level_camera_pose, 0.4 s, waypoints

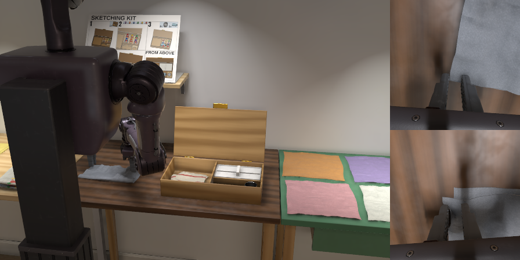R -265 790 1595, 3 99 15, -17 15 -97, 18. L -459 792 1654, 0 100 0, -18 0 -98, 17. Base. Camera 814, 0 36 93, 100 1 0
R434697649503599515483515403018 L385698663500600500482500402017 B500500500

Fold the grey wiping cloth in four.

R434694651503598518483518403018 L386695665500600501482501402018
